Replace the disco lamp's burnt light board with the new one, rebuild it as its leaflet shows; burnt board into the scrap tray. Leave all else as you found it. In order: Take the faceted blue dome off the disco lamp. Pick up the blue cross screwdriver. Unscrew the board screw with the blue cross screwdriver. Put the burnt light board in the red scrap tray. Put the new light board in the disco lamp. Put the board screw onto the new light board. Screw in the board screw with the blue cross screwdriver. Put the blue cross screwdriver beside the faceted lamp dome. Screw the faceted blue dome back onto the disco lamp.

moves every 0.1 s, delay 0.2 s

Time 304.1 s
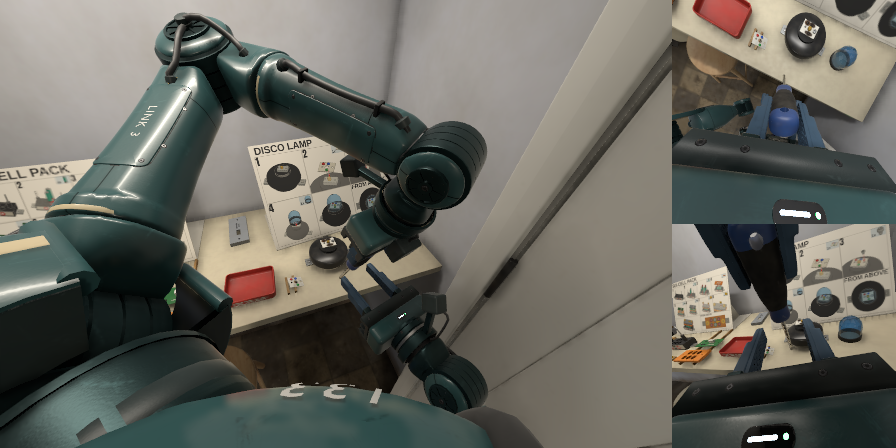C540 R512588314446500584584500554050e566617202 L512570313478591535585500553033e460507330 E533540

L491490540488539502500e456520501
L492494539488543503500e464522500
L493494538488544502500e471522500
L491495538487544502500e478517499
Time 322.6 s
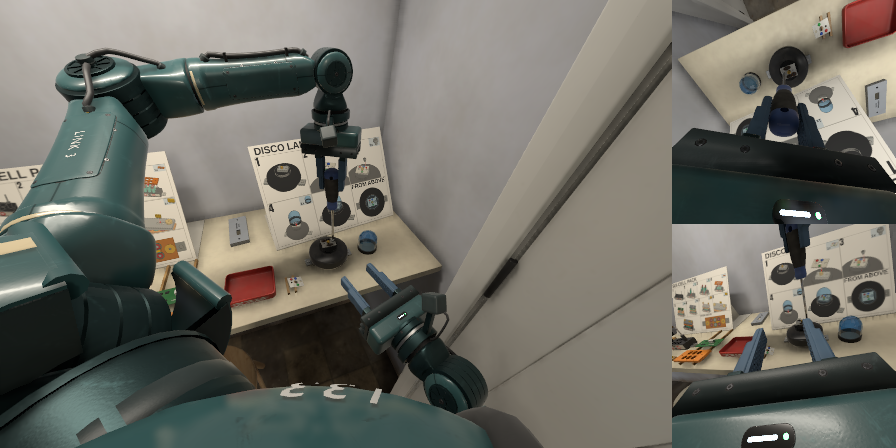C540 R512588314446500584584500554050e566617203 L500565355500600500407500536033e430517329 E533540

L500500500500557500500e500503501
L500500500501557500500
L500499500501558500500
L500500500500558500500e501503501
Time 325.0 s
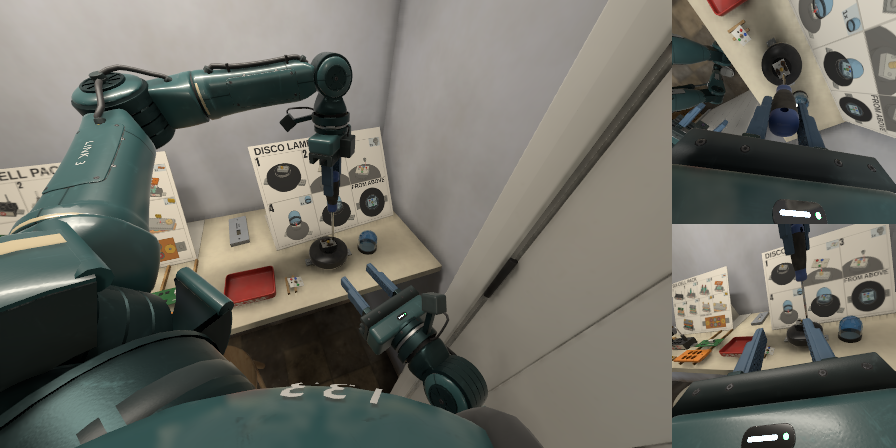C540 R512589314446500584584500554050e566617203 L500567355500600500527500596033e430521330 E533540

L500503500500442500500e498496498
L500503500500442500500
L500503500500442500500e499495498
L500503501500442500500
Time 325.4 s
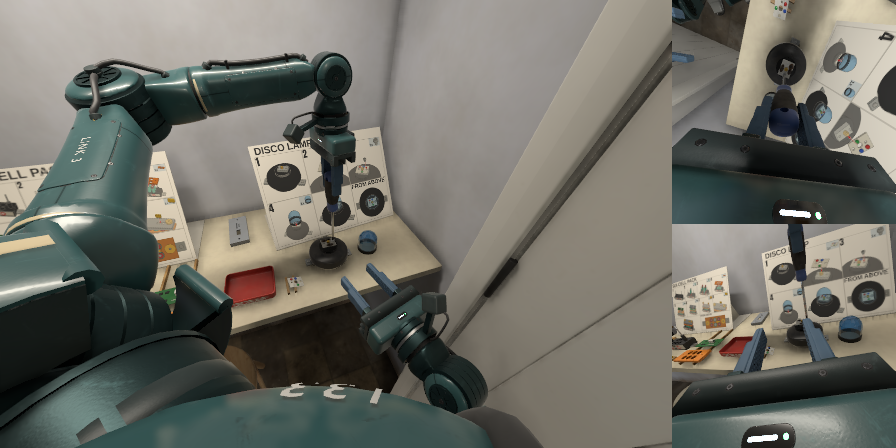C540 R512588314446500584584500554050e566617203 L500567355500600500443500582033e429519329 E533540

L500503500500441500500
L500503500500442500500e500495498
L500503500500442500500
L500503501500441500500
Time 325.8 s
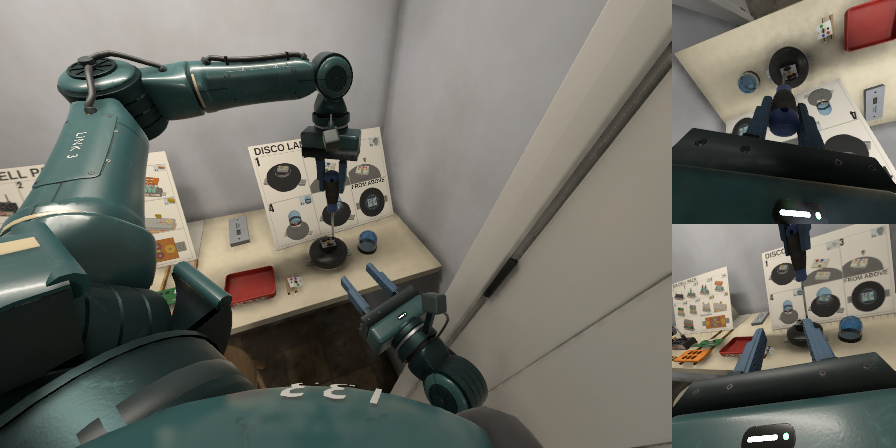C540 R512588314446500584584500554050e566617203 L500567355500600501400500510033e430517329 E533540

L500503501500441500500e501495499
L500503501500441500500
L500503500500442500500e501494498
L500503500500446500500
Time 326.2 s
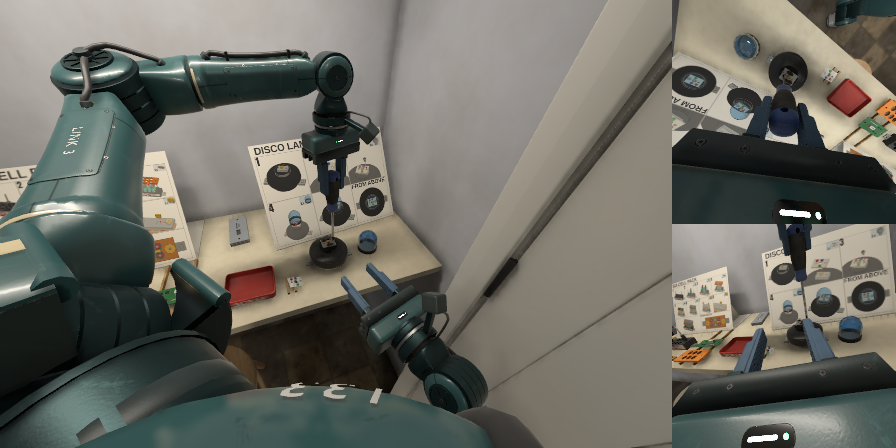C540 R512588314446500584584500554050e566617203 L500567355500600501428500430033e430514328 E533540

L500503500500466500500
hold
hold
hold
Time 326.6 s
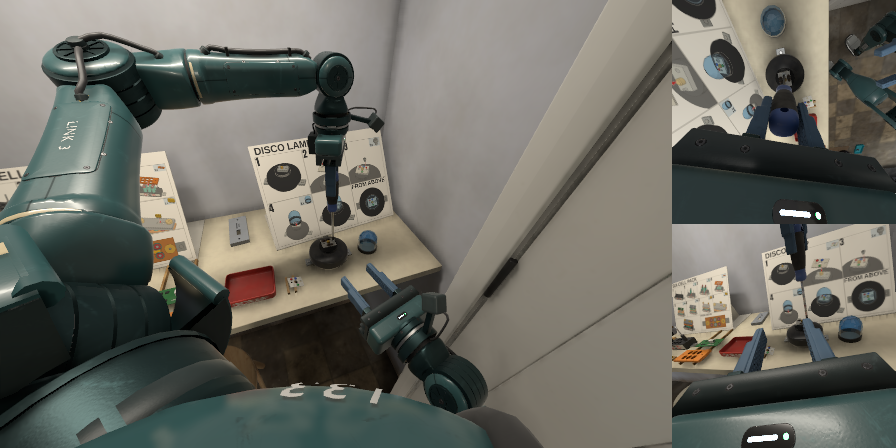C540 R512588314446500584584500554050e566617203 L500567355499600500492500400033e430512327 E533540

L500499501
L500496501500503500500
L500495500500523500500
L500496500500545500500e499501500
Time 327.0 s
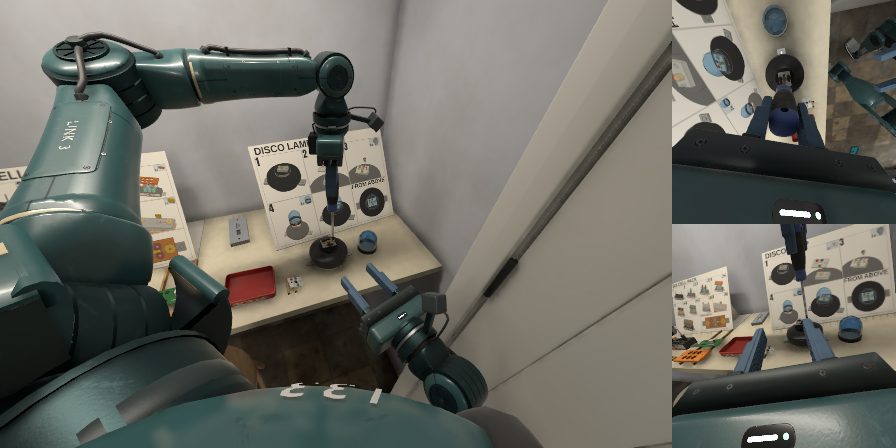C540 R512588314446500584584500554050e566617203 L500567355499600500493500400033e430512327 E533540

L499499500500555500500e500502501
L500499500500557500500
L500500500500557500500
L500500500500557499500e498505501
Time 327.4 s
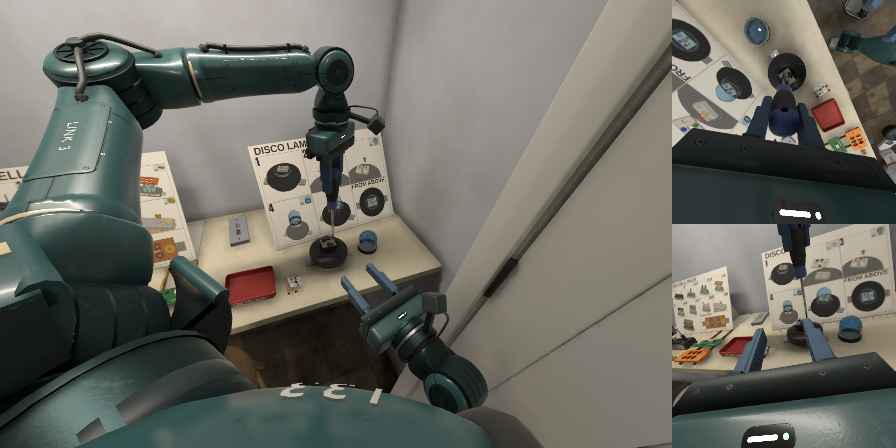C540 R512588314446500584584500554050e566617203 L500565355499600501441500419033e430513328 E533540

L500500500500558499500
L500500500500557500500
L499500500500557500500e499504501
L499500500500557500500
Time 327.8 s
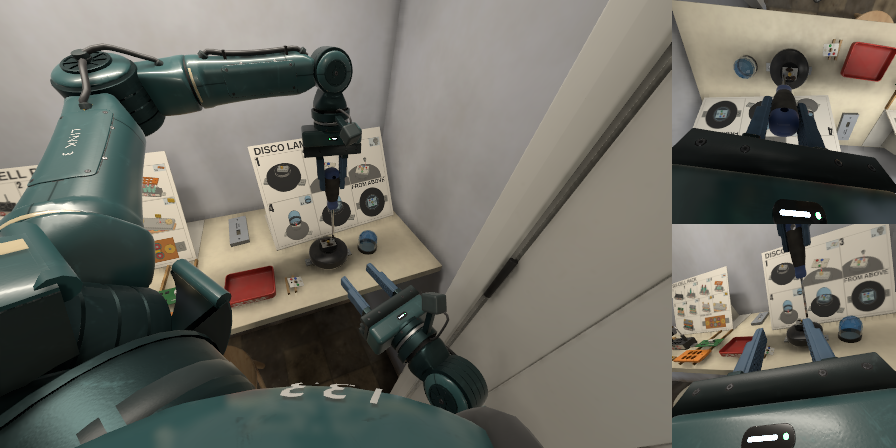C540 R512588314446500584584500554050e566617203 L500565355501600501400501494033e430516328 E533540

L500500500500557500500
L501500501500557500500e501502501
L500500501500557500500
L500499500500557500500
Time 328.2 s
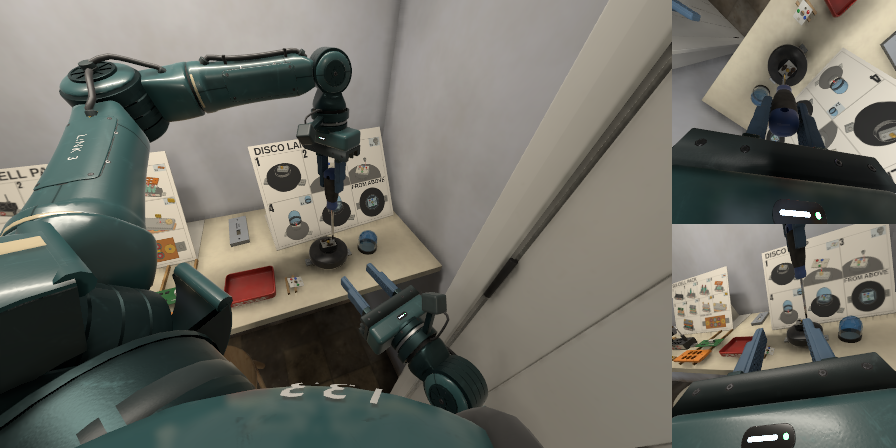C540 R512588314446500584584500554050e566617203 L500565355501600500431500572033e429518329 E533540

L500500500500558500500
L500500500500557499500e501502501
L500500500500557499500
L500499500501557499500
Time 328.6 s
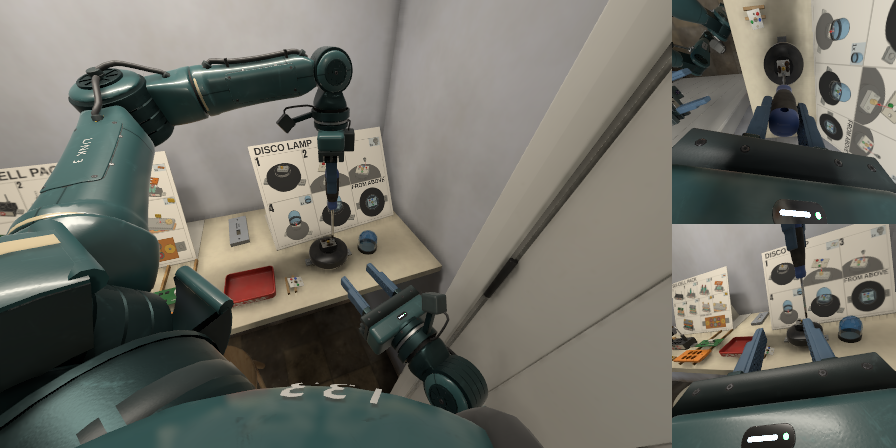C540 R512588314446500584584500554050e566617203 L500565356500600500510500599033e430520330 E533540

L500500500501557500500e501502501
L501500500500558500500
L501499499500557500500
L500500499500553500500e501502501
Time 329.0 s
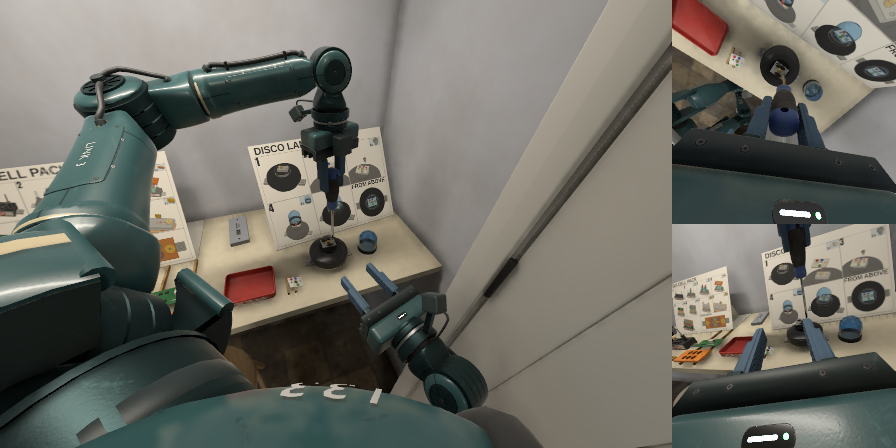C540 R512588314446500584584500554050e566617202 L500565356500600500582500557033e430521330 E533540

L500502500500533500500
L500504500500512499500
L500505500
L500505500500496500500
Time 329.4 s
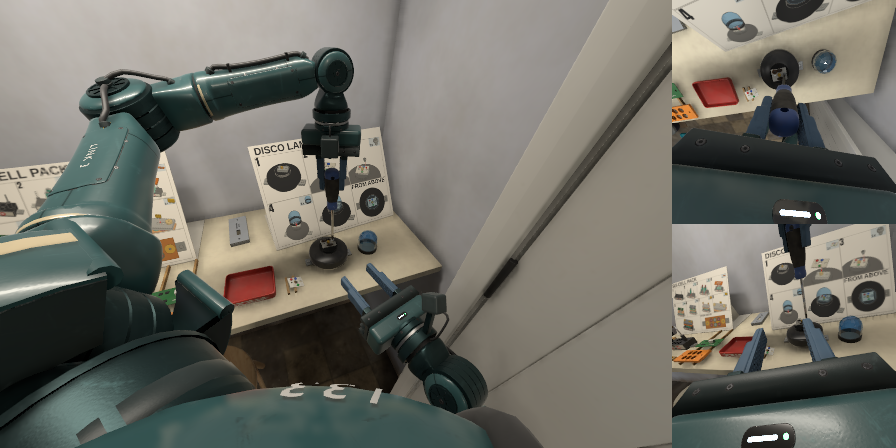C540 R512588314446500584584500554050e566617203 L500566355499600500599500489033e430522331 E533540

L500504500500476501500
L500503501500454501500
L499503501500444500500e499498499
L499503501500442500500
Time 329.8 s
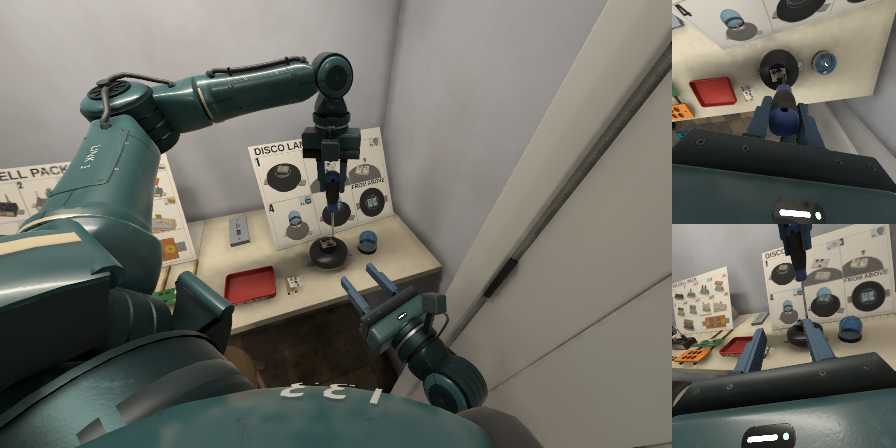C540 R512589314446500584584500554050e566617203 L500567355500600500600500502033e430523331 E533540

L500503500500442500500e498496498
L500503500500442500500
L500503500500442500500
L500503501499441500500e500496499
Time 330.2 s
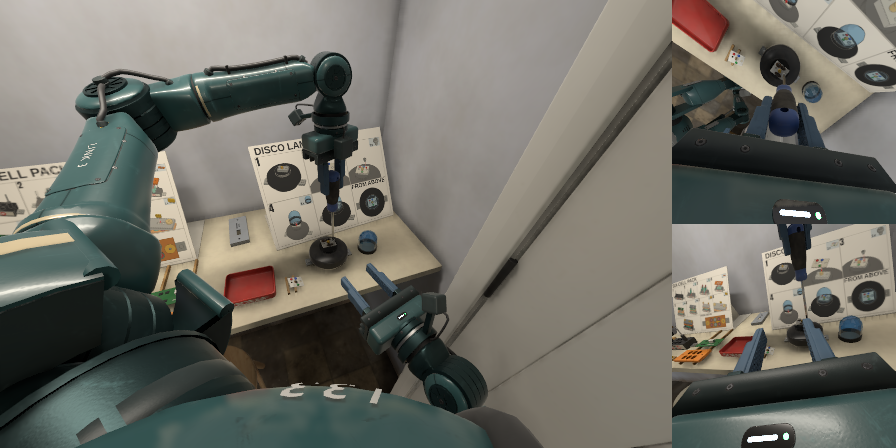C540 R512588314446500584584500554050e566617203 L500567356501600500565500576033e430522330 E533540

L500503501499441500500
L500503500500442500500
L500503500500442500500e498496498
L500503500500442500500
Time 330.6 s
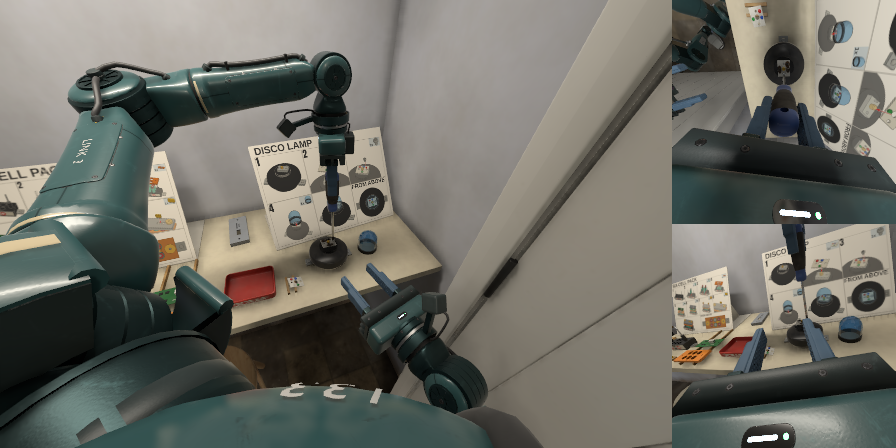C540 R512588314446500584584500554050e566617203 L500567356501600500483500599033e429520330 E533540

L500503500500441500500
L500503500500441500500e501495499
L500503501500442500500
L500503501500442500500
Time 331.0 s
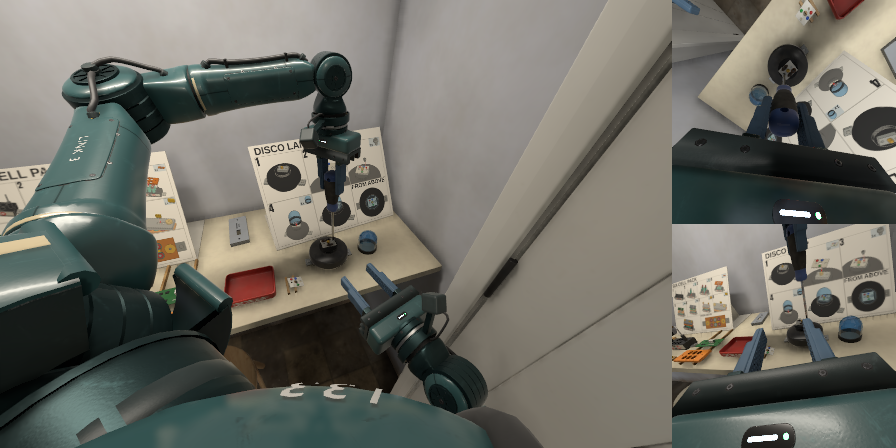C540 R512588314446500584584500554050e566617203 L500567355500600501414500551033e429519329 E533540

L500503501500441500500e500495498
L500503500500442500500
L500503500500442500500
L500503501500442500500e501494498
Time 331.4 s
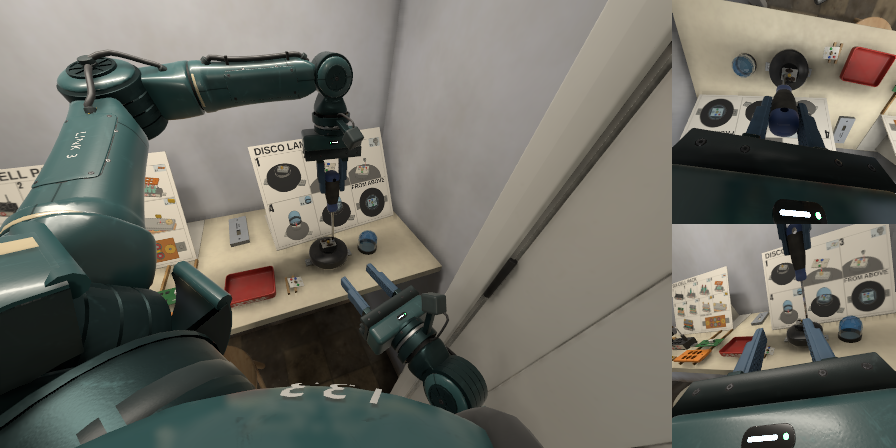C540 R512589314446500584584500554050e566617203 L500567355500600501406500467033e430516329 E533540

L500503501500441500500
L500503500500446500500
L500503500500466500500
hold
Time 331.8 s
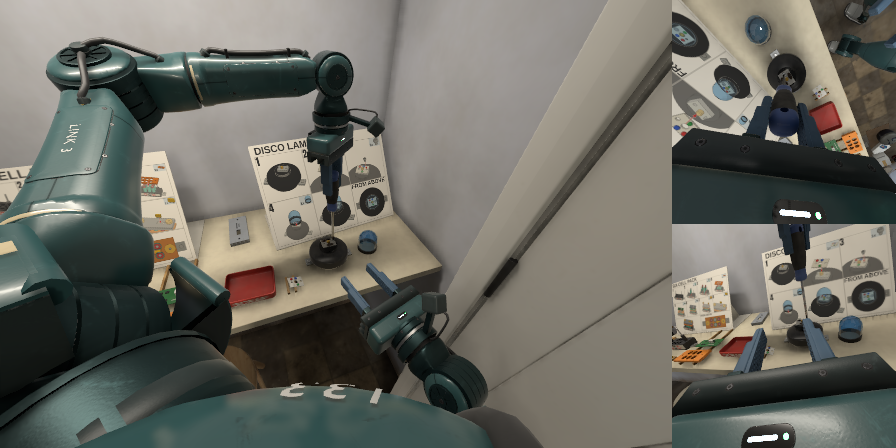C540 R512588314446500584584500554050e566617203 L500566355500600500464500407033e430514328 E533540

L500503501500497500500
hold
hold
L500499500
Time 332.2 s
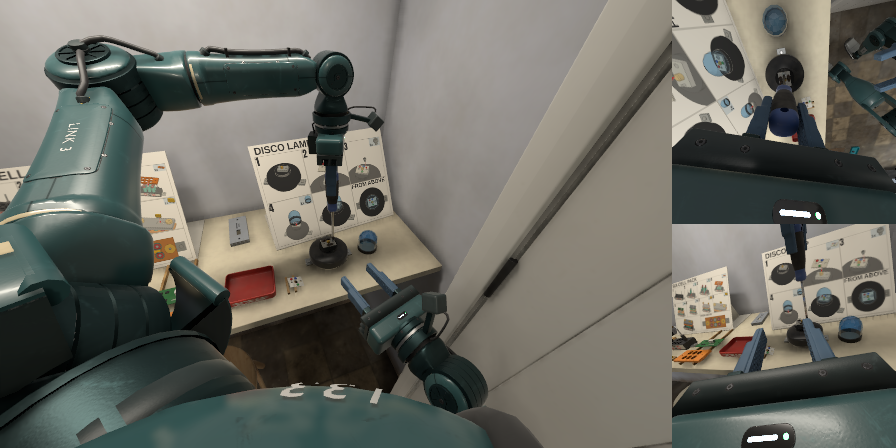C540 R512588314446500584584500554050e566617203 L500566355500600500493500400033e430513328 E533540

L500496500500503500500
L500495500500522500500e501496499
L500496500500542500500
L500498500500551500500
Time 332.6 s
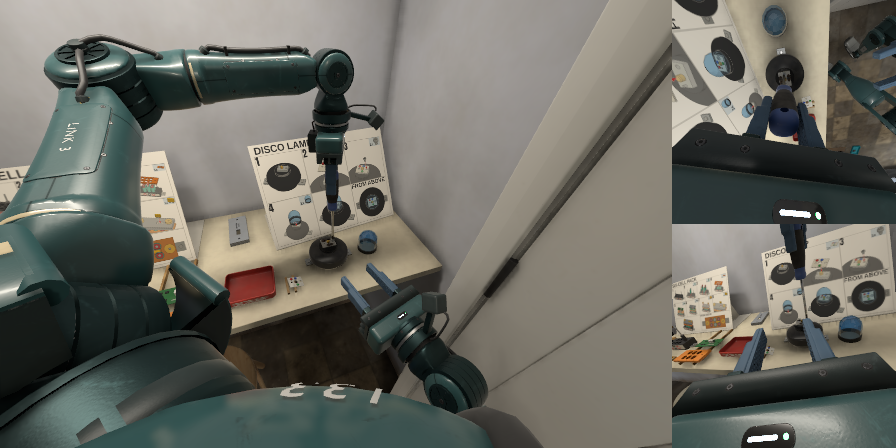C540 R512588314446500584584500554050e566617202 L500565355500600500487500401033e430513327 E533540

L499500501500553500500
L500500500500553500500e499504501
L500500500500552500500
L500500500500553500500
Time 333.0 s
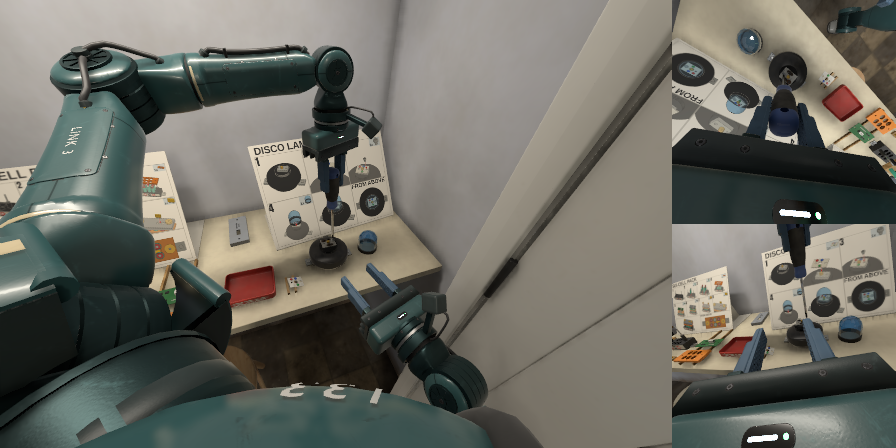C540 R512588314446500584584500554050e566617202 L500565355500600501422500437033e430515328 E533540

L499500500500553500500e499504501
L500500500500553500500
L500500500500553499500
L500500500499553500500e499503501
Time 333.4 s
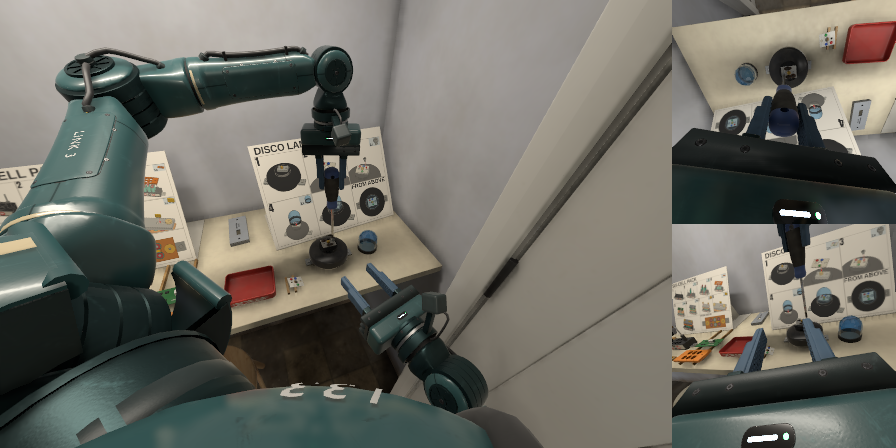C540 R512588314446500584584500554050e566617203 L500565355500600501401500512033e430516328 E533540

L500500500500553500500
L500500500500552500500
L500500500500552500500e501503501
L500500501500553500500
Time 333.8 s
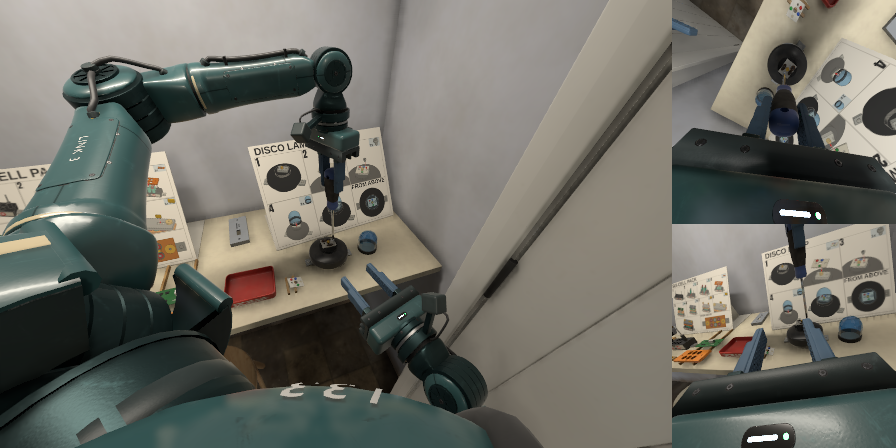C540 R512589314446500584584500554050e566617203 L500565355501600500440500580033e429519329 E533540

L501500500500550499500
L500502500500530500500
L499503500501510500500
L500505500500502500500
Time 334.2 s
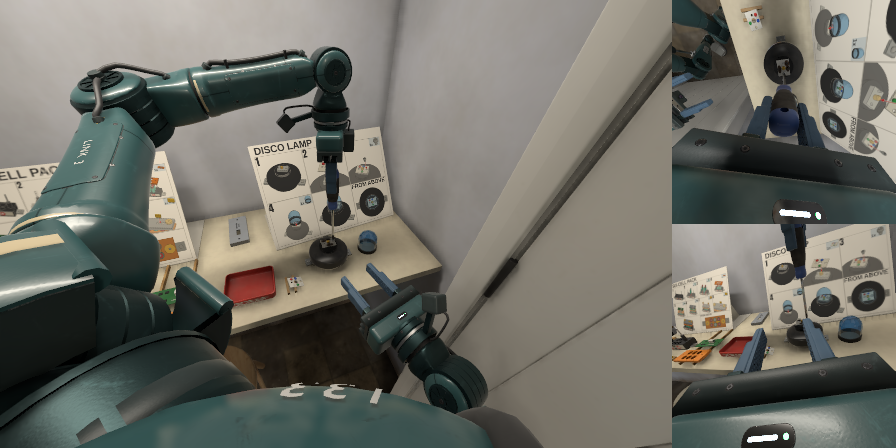C540 R512588314446500584584500554050e566617203 L500565355501600500509500600033e430520330 E533540

L500505500500497500500
L500504500500478500500e500497499
L500504500500457500500e499495498
L500503500500448500500e500496499
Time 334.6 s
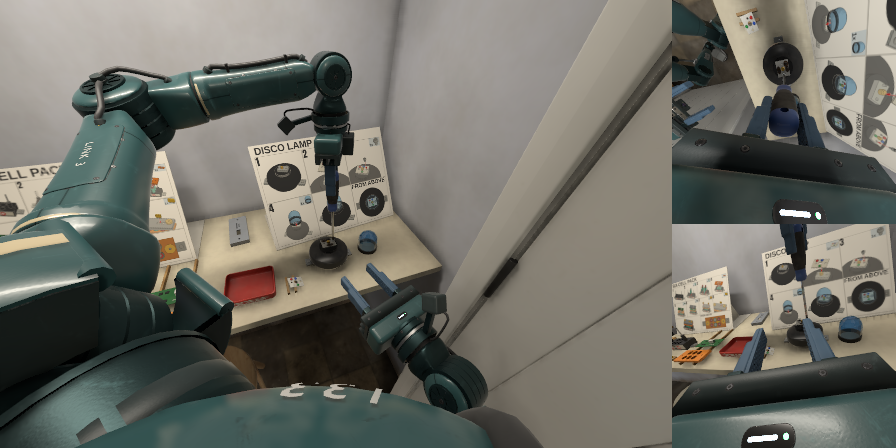C540 R512588314446500584584500554050e566617203 L500566356501600500507500600033e430521330 E533540

L500503500500446500500
L500503501500447500500
L500503501500447500500e500497499
L500503500500446500500
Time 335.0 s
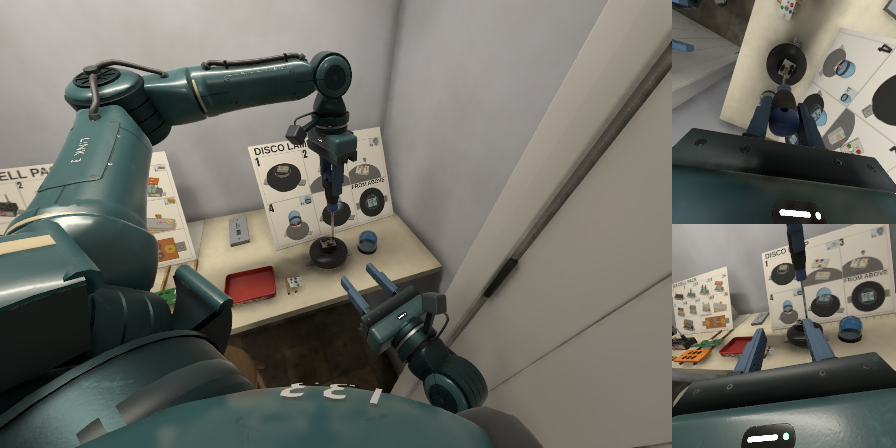C540 R512588314446500584584500554050e566617203 L500567355501600501436500577033e429519329 E533540

L500503500500446500500e500494498
L500503500500446500500
L500503500500447500500
L500503501500446500500
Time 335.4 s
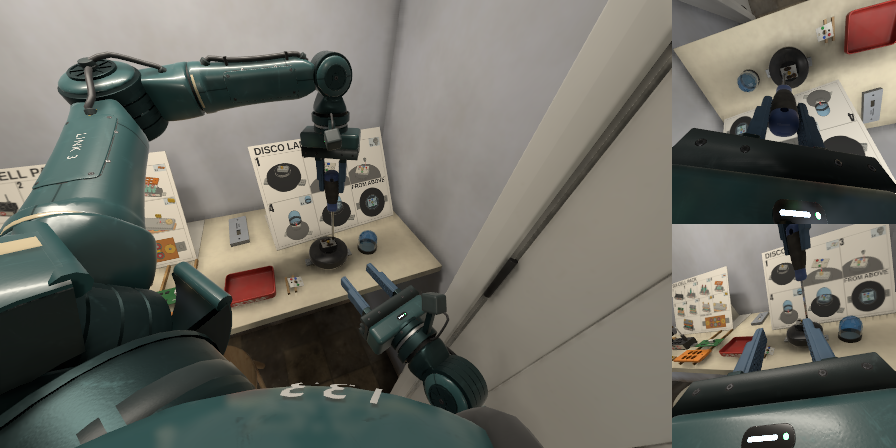C540 R512588314446500584584500554050e566617203 L500566355500600501400500508033e429517329 E533540

L500503501499446500500e502495499
L500503500500446500500
L500503500500447501500
L500503500500446501500e502495499
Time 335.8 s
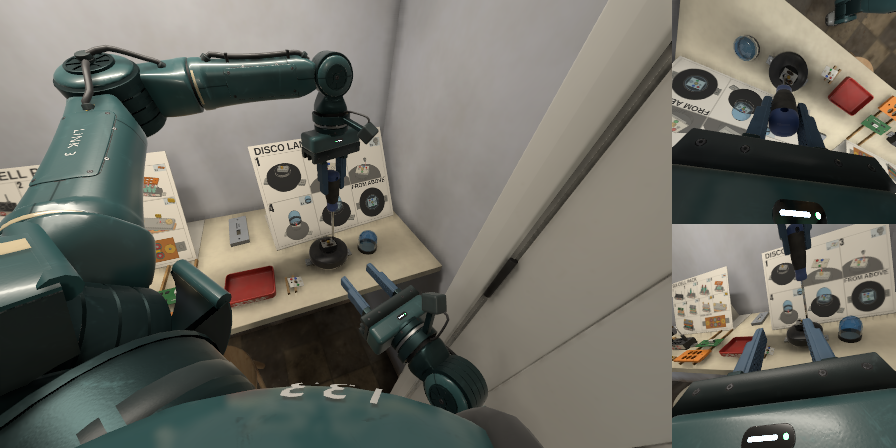C540 R512588314446500584584500554050e566617203 L500566355500600500425500434033e430516328 E533540

L500503500500450500500
L500503500500469500500
L500503501499488500500
hold
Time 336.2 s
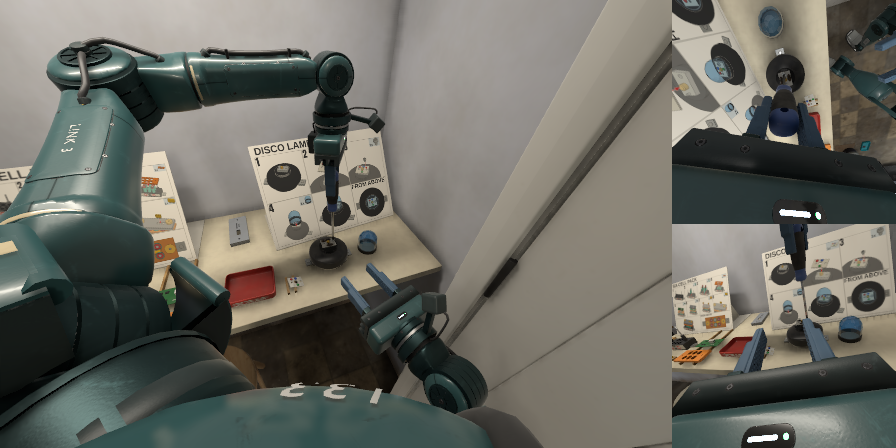C540 R512588314446500584584500554050e566617203 L500567355499600501489501401033e430514328 E533540

hold
L500492499500500500500
L500482498500504500500
L502482493498518499500e500495498
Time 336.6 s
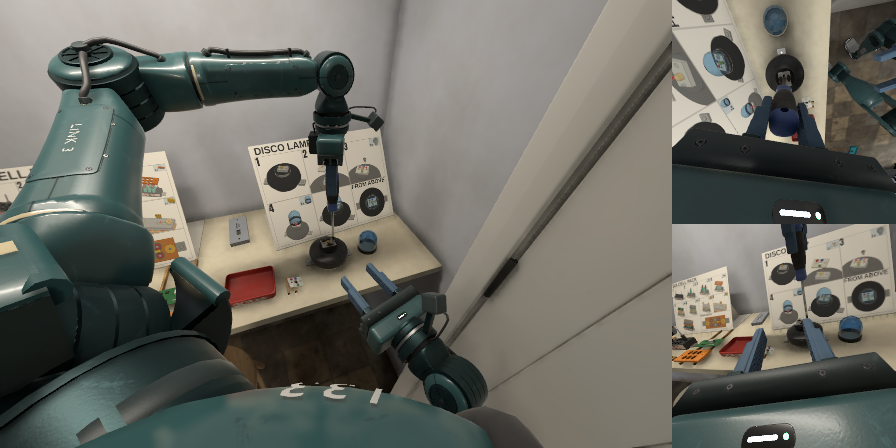C540 R512588314446500584584500554050e566617203 L500566355499600500494500400033e431514328 E533540

L504490487496533497500e500498499
L505497483495544497500e500502501
L505500480494551497500e501506503
L505502479494554497500e503507504
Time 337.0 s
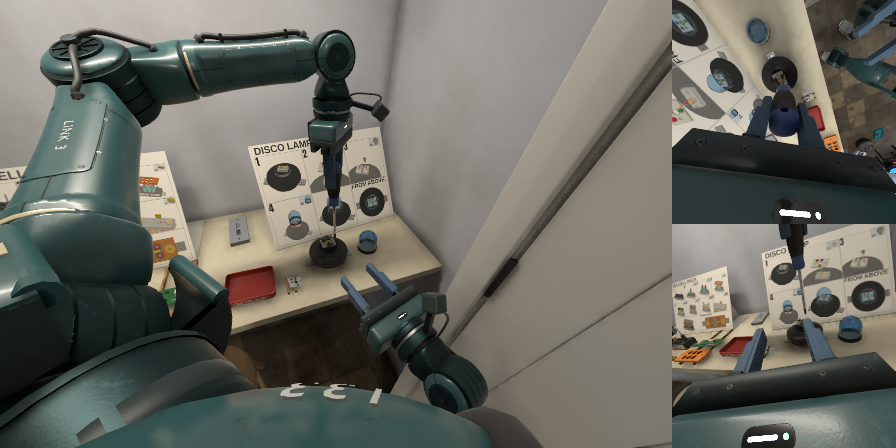C540 R512588314446500584584500554050e566617203 L501560351501600496459497409033e431512327 E533540

L504502480493554496500e505505504
L504502480493554496500e507504504
L504502480494554496500e509503504
L504502480494554497500
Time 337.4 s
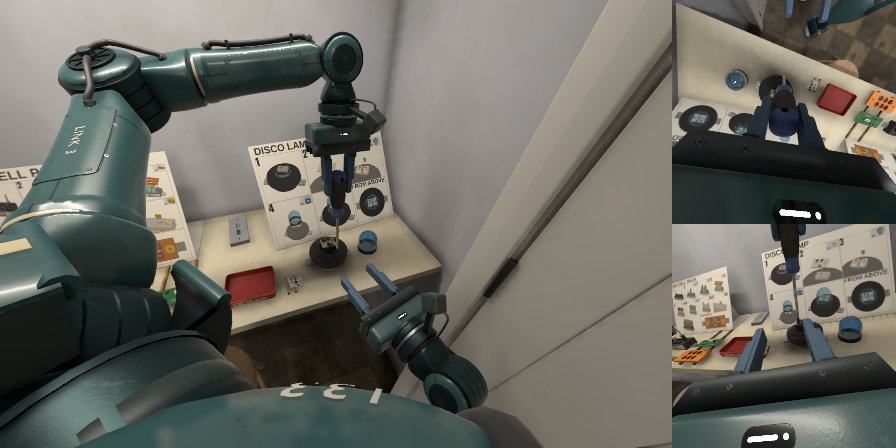C540 R512589314446500584584500554050e566617203 L503561342499599486406494467033e432515329 E533540

L503502480494554498500
L502502481495554501500
L502502482497554503500e521497504
L503502483498554505500e522488501
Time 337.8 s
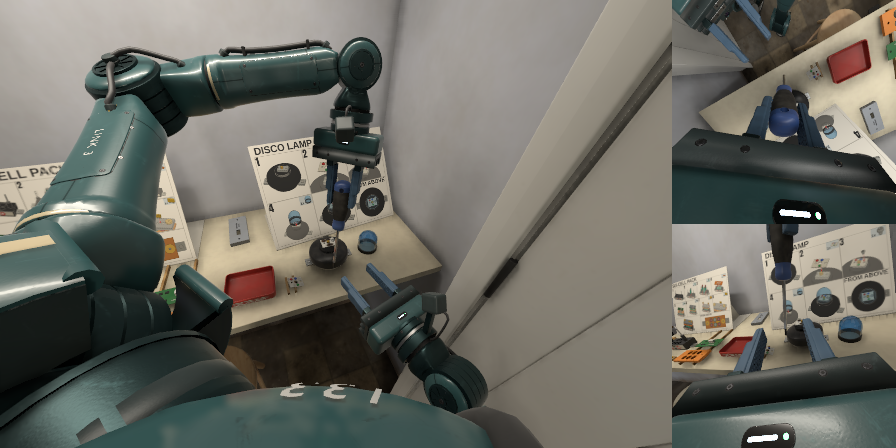C540 R512588314446500584584500554050e566617203 L505562334488598483412498547033e436516331 E533540

L503501485499554506500e522476495
L503501485500554507500e520472492
L503501485500553507500e518479493
L504501486500553506500e515485494
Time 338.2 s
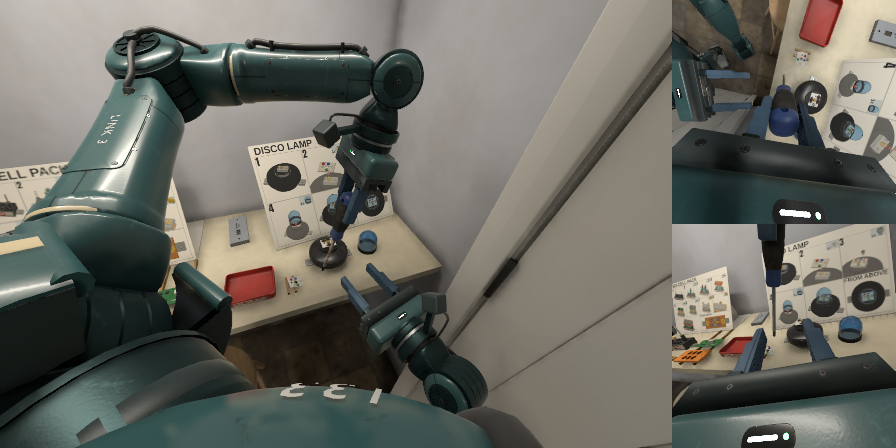C540 R512588314446500584584500554050e566616203 L506563326470595498476494597033e446511331 E533540

L506502486499553506500e512484493
L507504484499551506500e512488494
L509508482500546506500e513496498
L512518479500532504500e521502501
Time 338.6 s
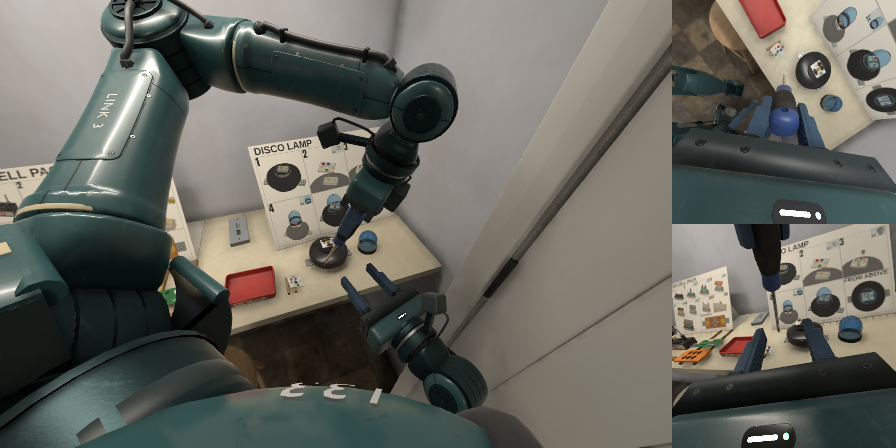C540 R512589314446500584584500554050e566617202 L508564320470592524554496584033e453503328 E533540

L514526478500517502500
L513526480500507501500
L510522483
L507516488
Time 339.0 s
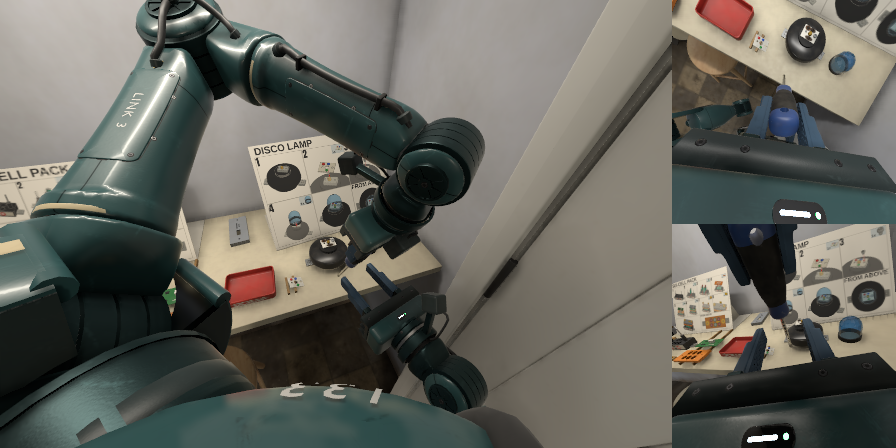C540 R512589314446500584584500554050e566617203 L513573311477591536584500555033e461503328 E533540

L505511492
L503506496
hold
hold
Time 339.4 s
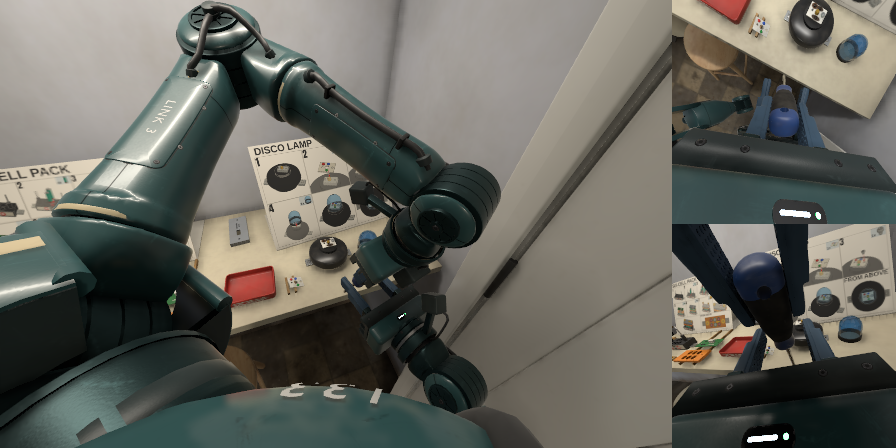C540 R512589314446500584584500554050e566617202 L516579306477591536584500554033e470505328 E533540

hold
R500500500500500500460
R500500500500500500460
R500500500500500500460
R500500500500500500463
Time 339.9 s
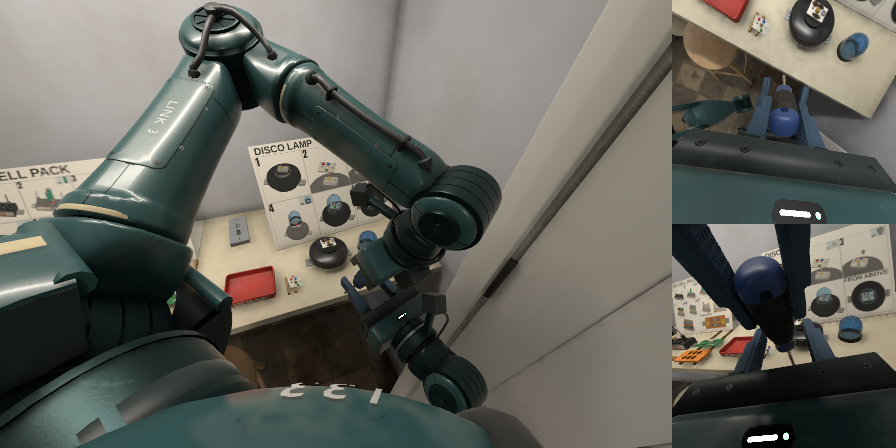C540 R512589314446500584584500554046e566617202 L516580306477591535584500554033e471506328 E533540

hold
hold
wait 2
L499500500500500500515
hold
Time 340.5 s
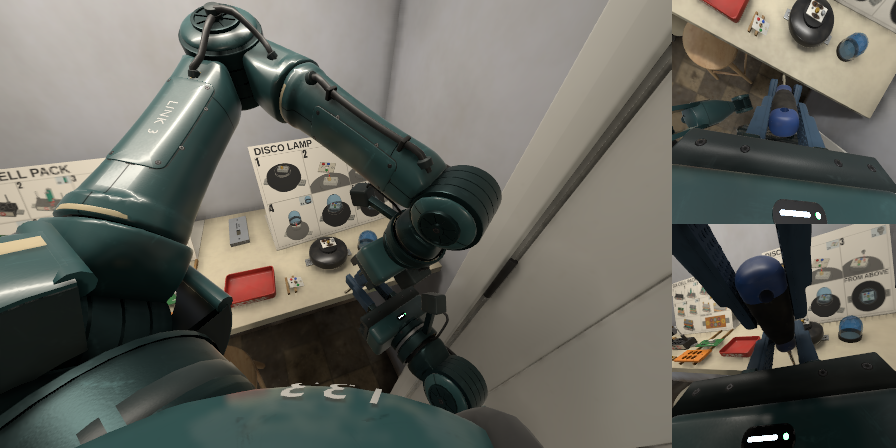C540 R512589314446500584584500554027e566617203 L517579306477591536584500554033e471506328 E533540

L500499500
hold
hold
hold
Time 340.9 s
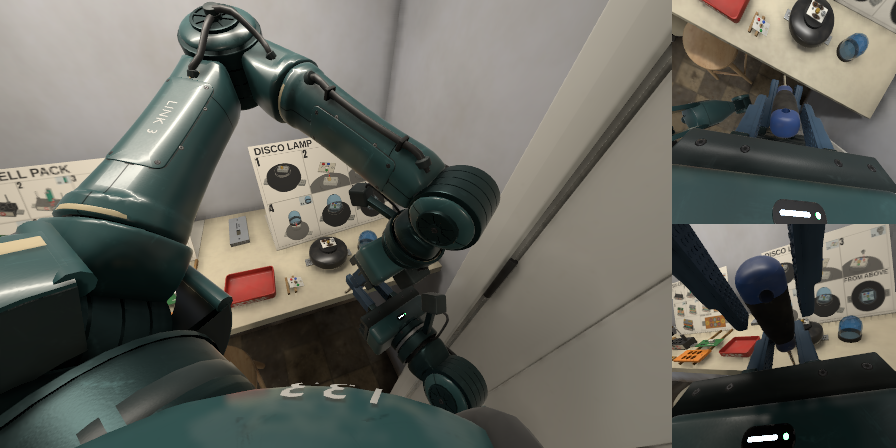C540 R512589314446500584584500554027e566617202 L516579306477591536584500554048e471505328 E533540

L497499504
L492495513
L486492524499499500500
L480490533499497499500e459501503
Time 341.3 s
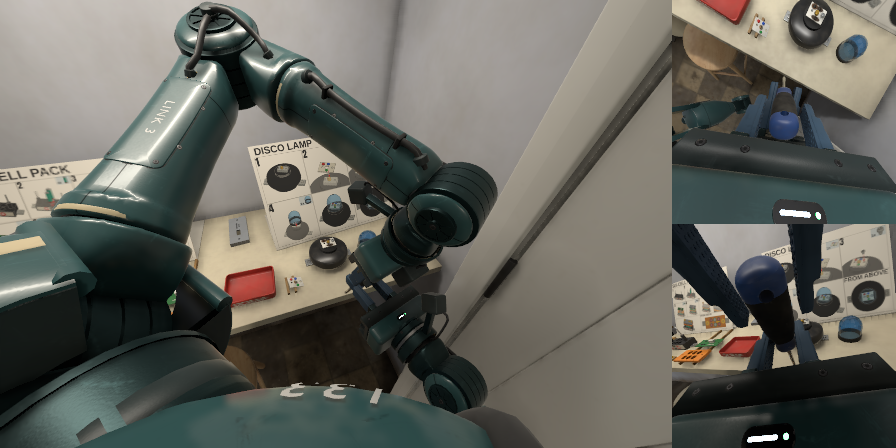C540 R512589314446500584584500554027e566617203 L515579308477591536584500554048e470506328 E533540

L478494539499489496500
L480504540498477492500
L483514541496466489500
L485521541495458487500
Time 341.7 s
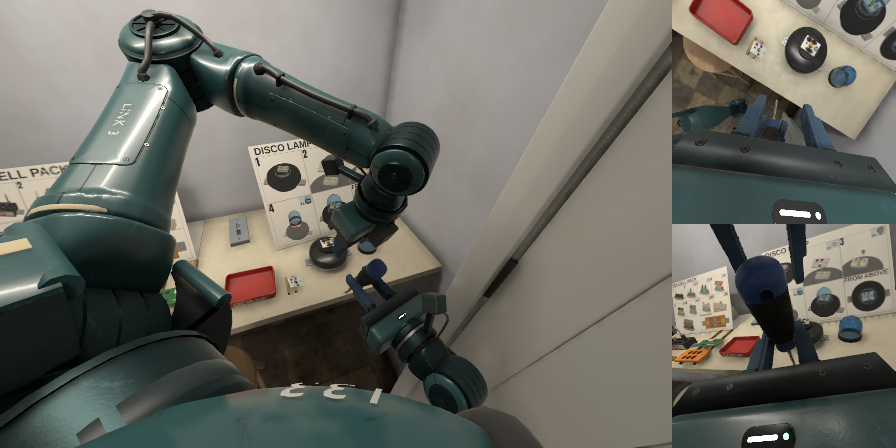C540 R512589314446500584584500554027e566617203 L507576323478592531576497564048e453507330 E533540

L487524541495454485500e468523500
L488524541495454484500e471522498
L490526539495457485500e475522498
L491530535496462487500e481519498
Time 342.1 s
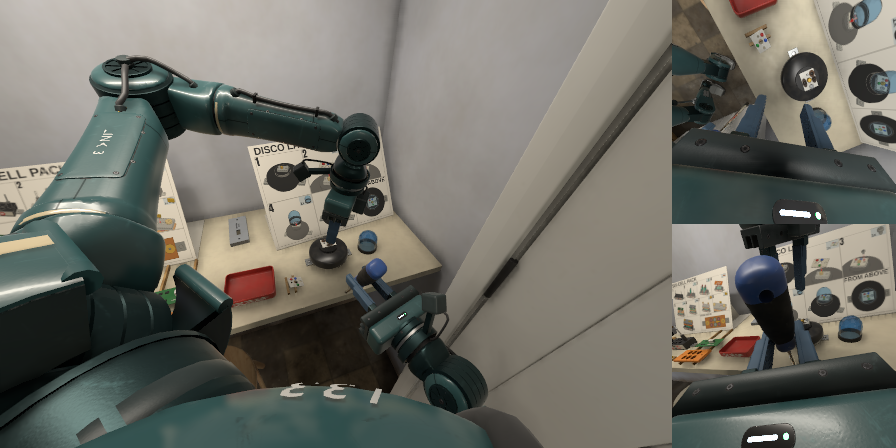C540 R512588314446500584584500554027e566616203 L501585341485598510521493598048e437517331 E533540

L494531525497472491500
L497531512499486495500
L499527504500496498500
L500520501
